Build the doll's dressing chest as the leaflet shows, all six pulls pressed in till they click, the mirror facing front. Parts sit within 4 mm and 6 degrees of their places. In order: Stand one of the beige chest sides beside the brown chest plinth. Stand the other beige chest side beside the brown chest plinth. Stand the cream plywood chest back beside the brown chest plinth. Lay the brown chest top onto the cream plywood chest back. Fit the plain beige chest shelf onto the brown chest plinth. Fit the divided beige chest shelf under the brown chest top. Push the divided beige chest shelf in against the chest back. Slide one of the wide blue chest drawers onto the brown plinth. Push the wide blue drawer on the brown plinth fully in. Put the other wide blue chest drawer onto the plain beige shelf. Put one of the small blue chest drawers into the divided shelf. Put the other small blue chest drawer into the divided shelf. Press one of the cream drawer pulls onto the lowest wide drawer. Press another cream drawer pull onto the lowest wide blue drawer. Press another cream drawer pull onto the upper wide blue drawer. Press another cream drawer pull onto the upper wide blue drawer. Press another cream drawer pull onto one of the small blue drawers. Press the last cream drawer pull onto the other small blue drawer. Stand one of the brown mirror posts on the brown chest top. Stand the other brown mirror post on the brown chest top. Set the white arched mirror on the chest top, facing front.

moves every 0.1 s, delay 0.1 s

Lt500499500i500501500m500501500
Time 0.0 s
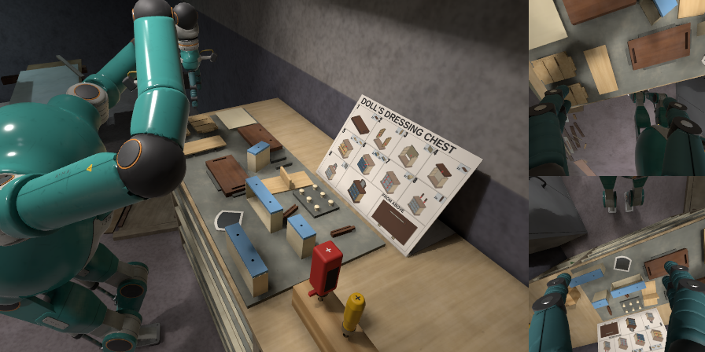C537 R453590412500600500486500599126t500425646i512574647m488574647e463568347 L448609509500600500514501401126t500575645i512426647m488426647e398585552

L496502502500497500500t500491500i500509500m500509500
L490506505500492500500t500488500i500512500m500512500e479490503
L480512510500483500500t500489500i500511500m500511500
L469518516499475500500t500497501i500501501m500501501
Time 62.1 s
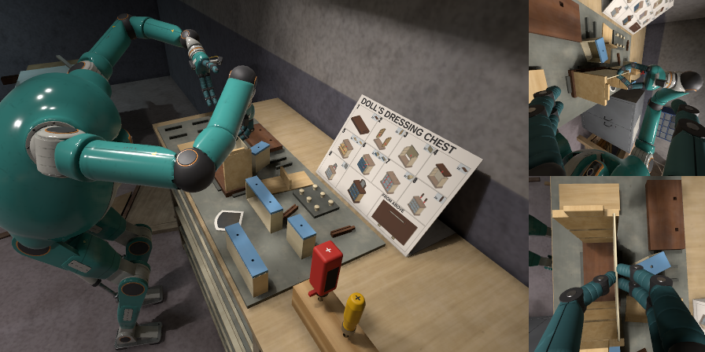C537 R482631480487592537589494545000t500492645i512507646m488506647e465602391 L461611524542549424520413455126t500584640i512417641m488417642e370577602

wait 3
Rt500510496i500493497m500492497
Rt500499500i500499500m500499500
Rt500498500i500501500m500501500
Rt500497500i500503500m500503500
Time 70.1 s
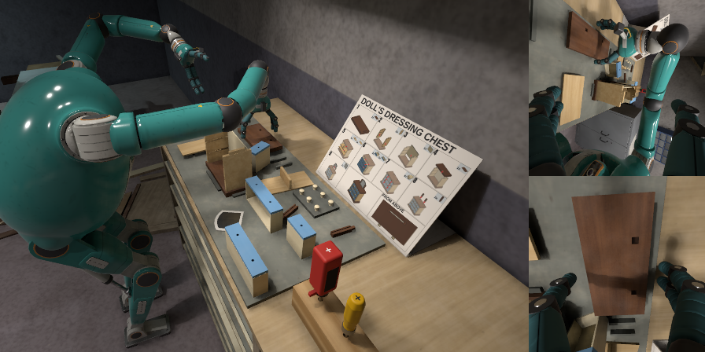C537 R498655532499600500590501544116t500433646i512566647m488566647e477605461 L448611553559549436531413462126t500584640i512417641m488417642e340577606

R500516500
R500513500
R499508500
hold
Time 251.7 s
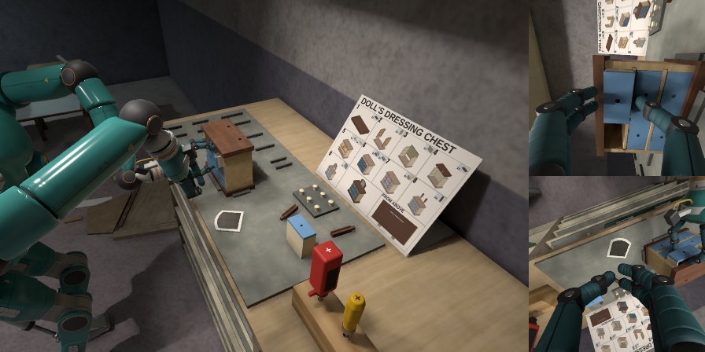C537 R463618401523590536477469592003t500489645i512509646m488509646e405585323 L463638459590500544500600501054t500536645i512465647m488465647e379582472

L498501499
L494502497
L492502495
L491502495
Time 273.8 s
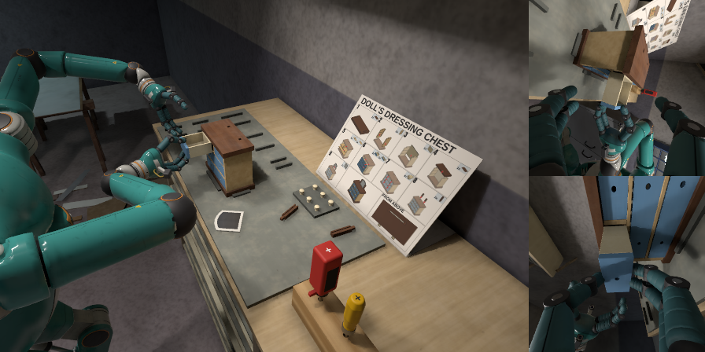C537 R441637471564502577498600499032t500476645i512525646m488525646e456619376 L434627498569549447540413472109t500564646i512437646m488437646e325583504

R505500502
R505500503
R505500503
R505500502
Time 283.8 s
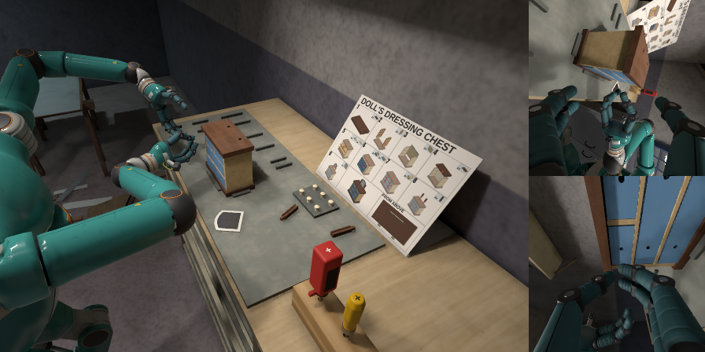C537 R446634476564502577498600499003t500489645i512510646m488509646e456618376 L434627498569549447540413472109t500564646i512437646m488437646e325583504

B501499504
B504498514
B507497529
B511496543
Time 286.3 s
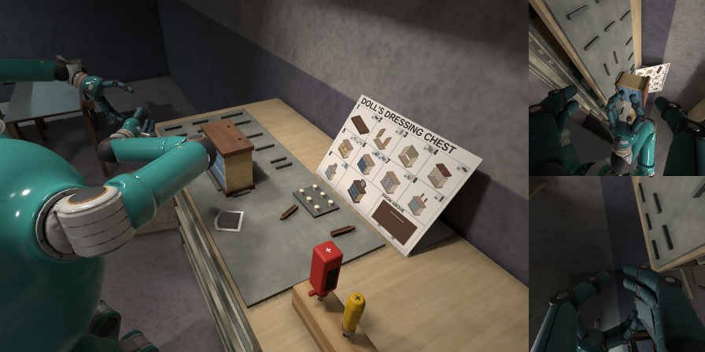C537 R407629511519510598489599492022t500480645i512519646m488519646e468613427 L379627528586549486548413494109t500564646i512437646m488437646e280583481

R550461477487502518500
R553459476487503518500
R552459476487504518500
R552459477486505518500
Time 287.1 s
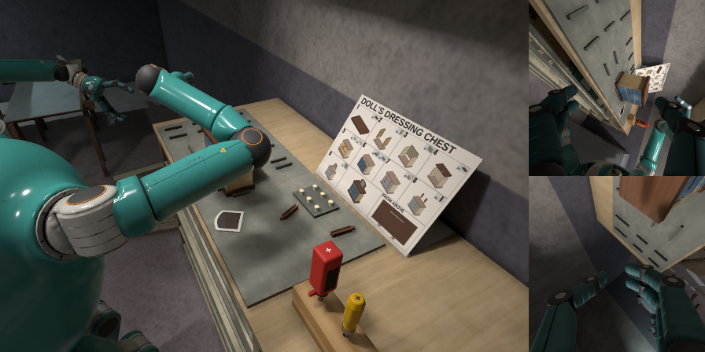C537 R450596489513554583441571463024t500479645i512520646m488520646e499592397 L379627528586549486548413494109t500564646i512437646m488437646e280583481

R559488473482511518500
R559508473482512517500
R556524475482513516500
R553536477483513514500e511508474
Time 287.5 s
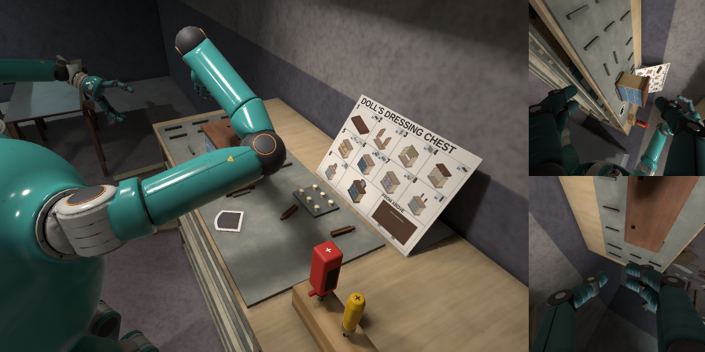C537 R475594477508576565419543459024t500479645i512520646m488520646e504591385 L379627528586549486548413494109t500564646i512437646m488437646e280583481

R549542478484512512500
R547546479484513511500
R546547479484513510500
R547546479484514509500
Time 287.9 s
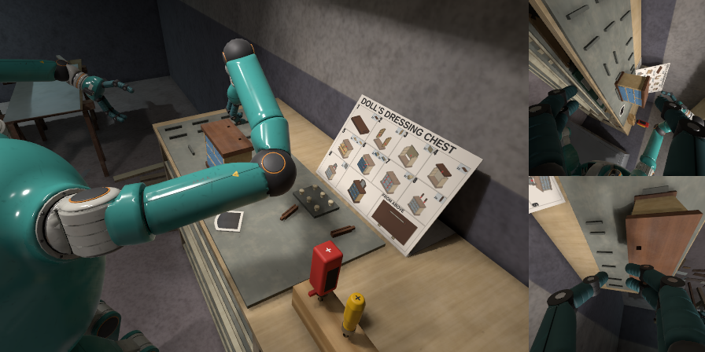C537 R496613467502590544407518469024t500479645i512520646m488520646e508596376 L379627527586549486548413494109t500564646i512437646m488437646e280583481

R547546479484514508500
R547546479484514507500
R547546480484514506500
R544544481484514505500
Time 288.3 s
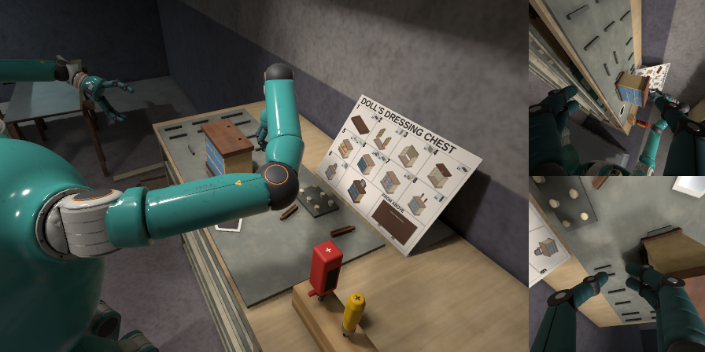C537 R516632458497598522401500486024t500479645i512520646m488520646e508602376 L379627528586549486548413494109t500564646i512437646m488437646e280583481

R541542482485513505500
R532535486489510504500
R522530490492507502500
R511524495
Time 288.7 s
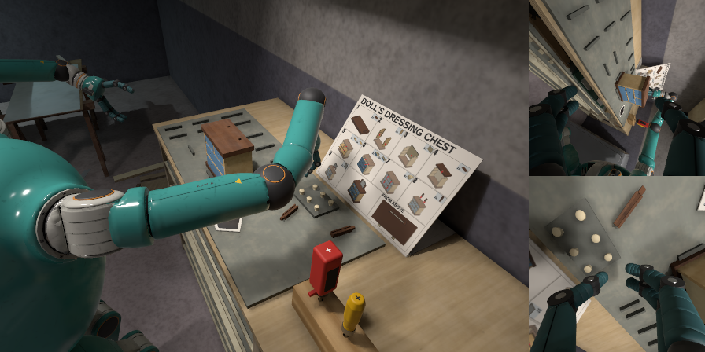C537 R531649451491600504401491504024t500479645i512520646m488520646e506606382 L379627528586549486549413494109t500564646i512437646m488437646e280583481

R503519499
R501511500
R500504500500500500500
hold
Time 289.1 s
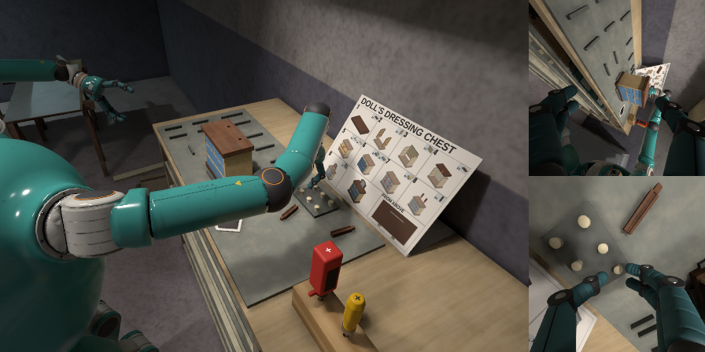C537 R533656450491600502401491506024t500479645i512520646m488520646e506608382 L379627528586549486548413494109t500564646i512437646m488437646e280583481

hold
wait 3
R500505500
R500510500
R499513500
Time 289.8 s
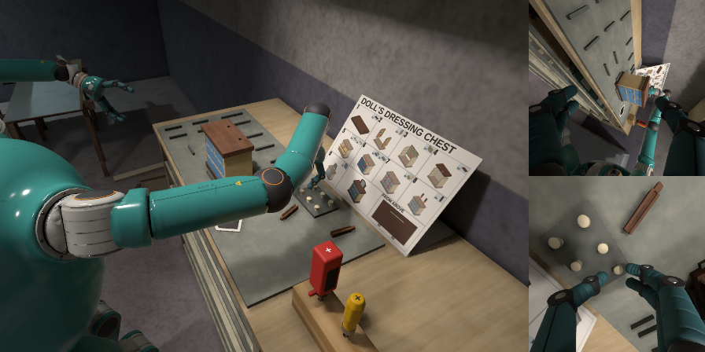C537 R533657450491600502401491506024t500479645i512520646m488520646e506609382 L379627528586549486548413494109t500564646i512437646m488437646e280583481

R499512500
R500508500
hold
hold
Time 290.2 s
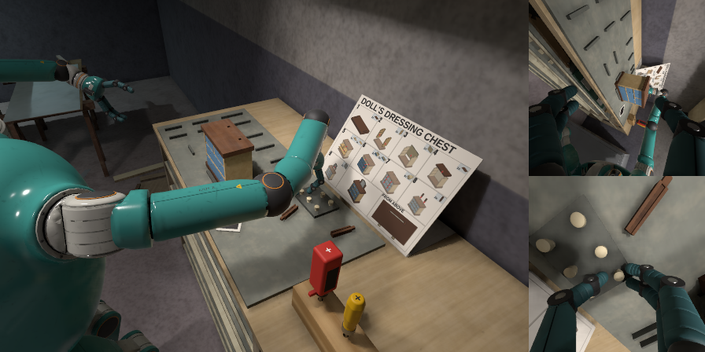C537 R533661450491600502401491506024t500479645i512520646m488520646e506611382 L379627528586549486548413494109t500564646i512437646m488437646e280583481

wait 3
Rt500499500
hold
hold
R500500500t500504500i500496500m500495500
hold
Ri500496500
Rt500504500i500496500m500495500
Rt500504500i500496500m500495500
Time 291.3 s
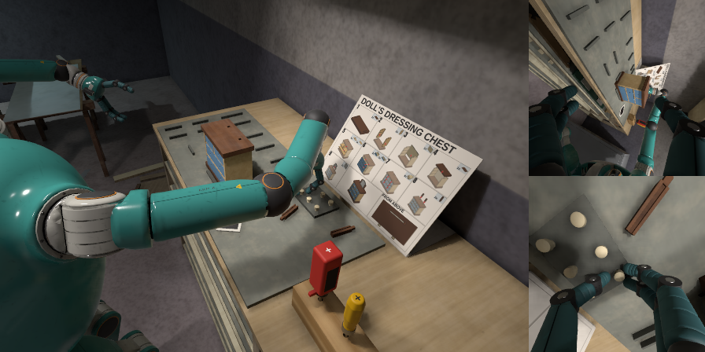C537 R533661450491600502401491506016t500483645i512516646m488516646e506611382 L379627528586549486548413494109t500564646i512437646m488437646e280583481

Rt500504500i500496500m500495500
Rt500504500i500496500m500495500
Rt500504500i500496500m500495500
Rt500499500i500495500m500499500
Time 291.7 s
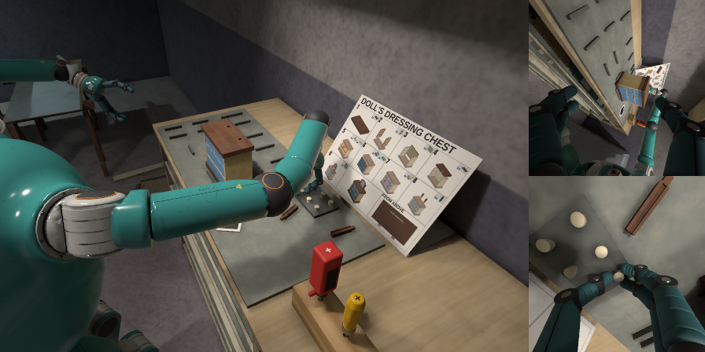C537 R533661450491600502401491506007t500487645i512512647m488511647e506611382 L379627528586549486548413494109t500564646i512437646m488437646e280583481

Rt500502499i500498499m500498499
Rt500506497i500497498m500496498
Rt500508497i500497498m500495498
Rt500506498m500497499
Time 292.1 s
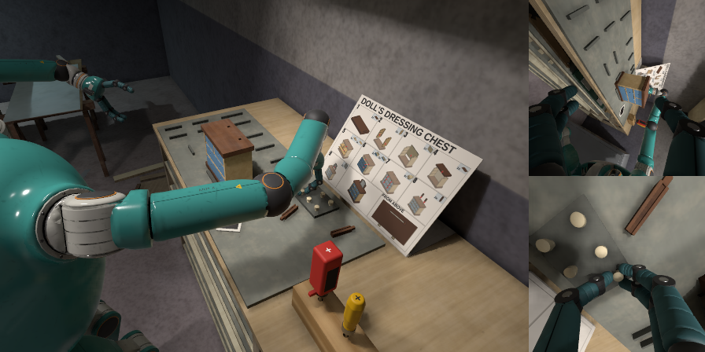C537 R533661450491600502401491506005t500488645i512511646m488509646e506611382 L379627528586549486548413494109t500564646i512437646m488437646e280583481

Ri500495498m500497498
Rm500497499
hold
hold
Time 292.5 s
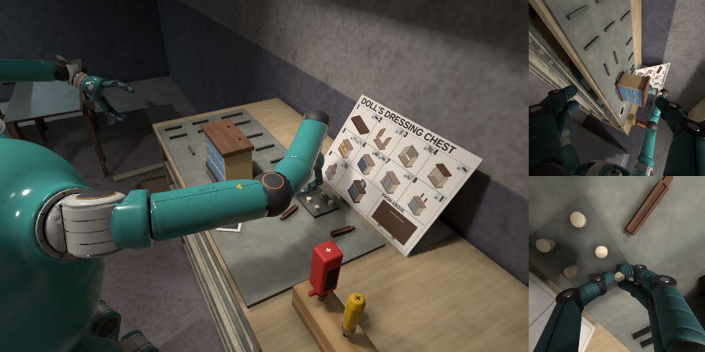C537 R533661450491600502401491506004t500489645i512511646m488508646e506611382 L379627528586549486548413494109t500564646i512437646m488437646e280583481

hold
L501500500t500496500i500505500m500505500
R500497500e501495500 L505498497502501500500t500488500i500513500m500512500
R500493500 L510496494505502501500m500512500
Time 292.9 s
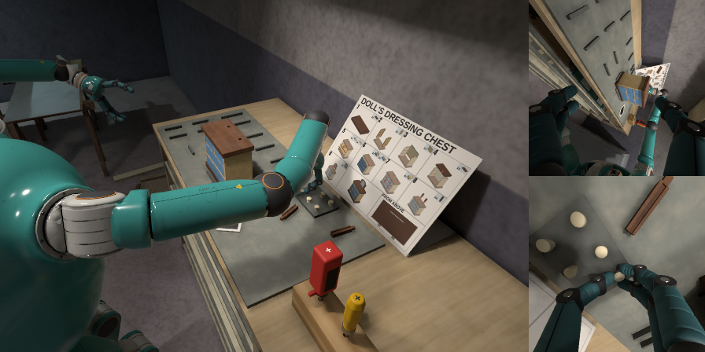C537 R533661450491600502401491506004t500489645i512511646m488508646e506610382 L379627527586549486548413494105t500562646i512440646m488440646e280583481

R498485500500500499500 L518492490509503501500i500512500m500512500
R495479499500498497500 L526490487512505501500t500496499i500513500m500513500
R483483496501492493500 L529489485513505502500t500496499i500512500m500513500
R471491493502486489500 L529489484513505502500t500494500i500512500m500512500
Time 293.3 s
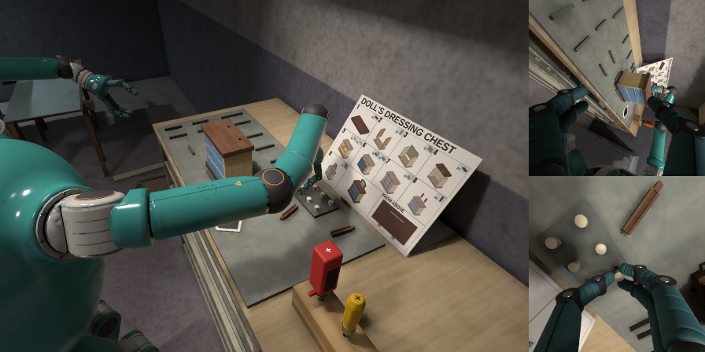C537 R531654450495600502400494503004t500489645i512511646m488508646e507607379 L388624523585552488549415479079t500551646i512456646m488455646e282582483

R462496490502482485500 L528488484513505501500t500492500i500512500m500512500
R457497489503480483500t500506498i500494498 L526489486512505501500t500491500i500512500m500512500
R452498488502478482500 L526490487511505502500t500498500i500505500m500505500
R446498487501475479500t500507497i500493497m500496498 L531489483514506502500t500495500i500505500m500505500
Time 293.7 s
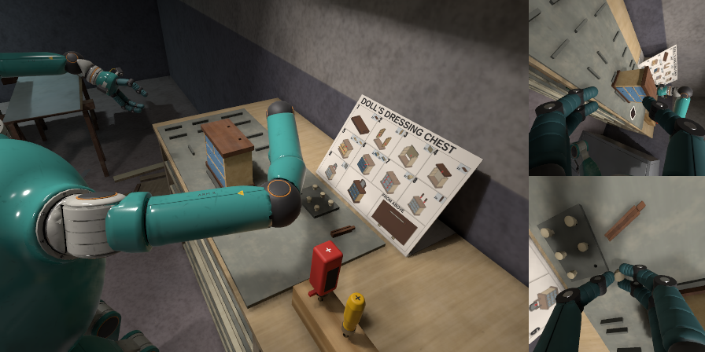C537 R515653445518598507404519477004t500489645i512511646m488508646e510606367 L400619517583556492548422460056t500543645i512469647m488469647e287581486

R440498485499473476500 L538488480517507502500t500495500i500505500m500505500e523490513
R436498484497472474500t500507497i500492497 L545488476520509503500e531485515
R437499485495473474500e494492534 L548489474521509503500t500495500i500505500m500505500
R447500488494478476500e489485546 L543494477518508503500t500495500i500505500m500505500
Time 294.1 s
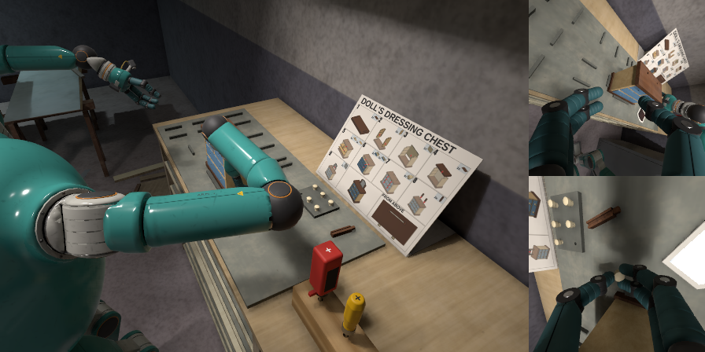C537 R490652439548586518434549443003t500489645i512511646m488508646e509605373 L417614508580560498545438436047t500538645i512474646m488474646e300576492

R457498492494483479500e483482552 L536496481515507503500t500495500i500505500m500505500
R460499494494485481500t500506498i500493498m500497499e476475557 L533498482514507503500t500495500i500505500m500505500
R463501500492486481500t500505498i500494498e462461566 L534500482514508504500t500495500i500505500m500505500
R465502507491487479500m500498499e446454573 L535502481515508504500t500495500i500505500m500505500
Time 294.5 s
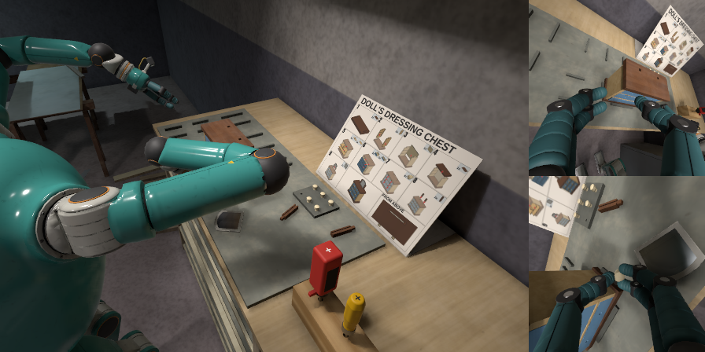C537 R472651436567569527469559426003t500489645i512511646m488508646e498593397 L433613499577564503539457419035t500532645i512480646m488480646e316569496

R468502514490487477500t500506497m500497499e432461571 L537503480515508504500t500495500i500505500m500505500
R469503525487487474500i500493497e420475564 L541505478516509504500t500495500i500505500m500505500
R470504537485488471500t500507497i500492497m500496499e413482555 L545503476518510504500t500495500i500505500m500505500
R471509545484489470500e407491544 L541506478517509505500t500495500i500505500m500505500
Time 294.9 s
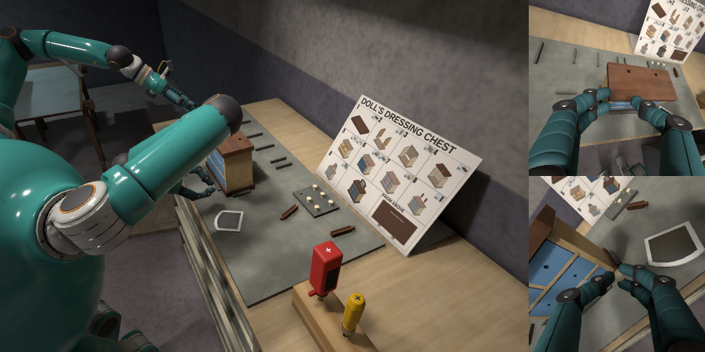C537 R459652445583545532506550414003t500489645i512511646m488508646e465581426 L450614490573567508529480406024t500526645i512485647m488485647e337564495

R474511549484490470500e406499531 L534506481514507504500t500495500i500505500m500505500
R478513550483492470500i500493497e408512521 L524507487510505502500t500495500i500505500m500505500
R483516548483494472500e424526512 L514510492506503501500t500495500i500505500m500505500e519500497
R490517540486496478500e452533506 L507513496502502501500t500495500i500505500m500505500
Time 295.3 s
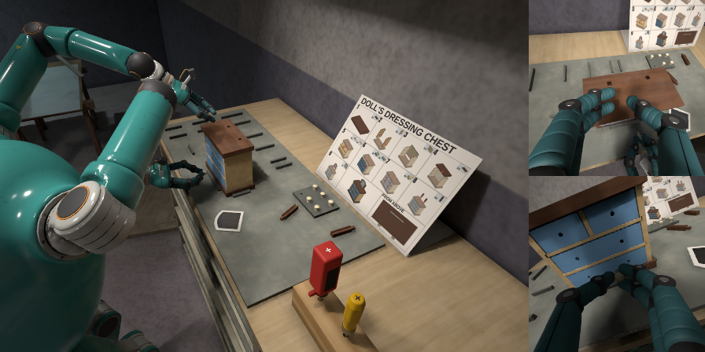C537 R449655465593513535532519407003t500489645i512510646m488508646e428585436 L463617483571569514520499402012t500520645i512491647m488491647e351561492

R498516530490498484500e477531503 L502517499501501501500t500495500i500504500m500504500
R508506520495499492500 L501511500t500495500i500503500m500503500
R512504510498499498500 L500513499t500495500
R510501505t500506498i500494498 L500507499t500495500
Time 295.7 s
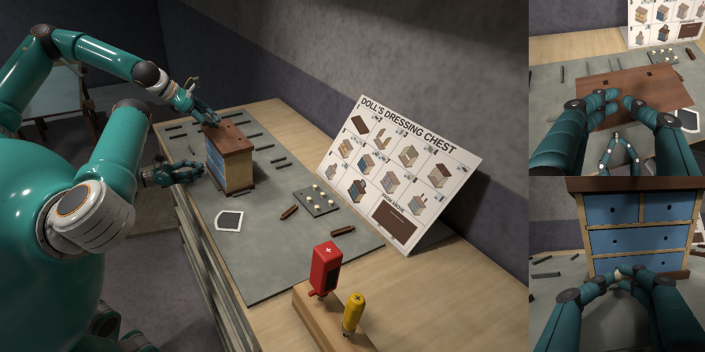C537 R450660477593499536536500407003t500489645i512510646m488508646e422594437 L464623482570570514519501402002t500515646i512495647m488495647e353564493

Rt500504499i500495498m500497499 Lt500495500
Lt500495500
Rt500505498 Lt500495500
Lt500498499i500502499m500502499
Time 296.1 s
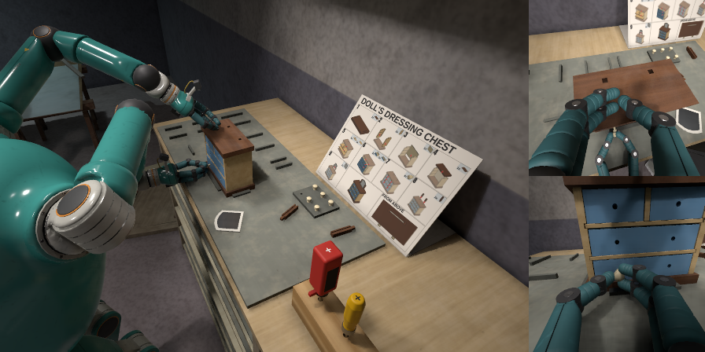C537 R452660478593499536536500407004t500489645i512510646m488508646e423594437 L464624482571569514519501402000t500509646i512496647m488496647e353565493

Lt500493496i500506497m500506497
Lt500487493i500511495m500511495
Lt500483491i500514493m500514493
hold
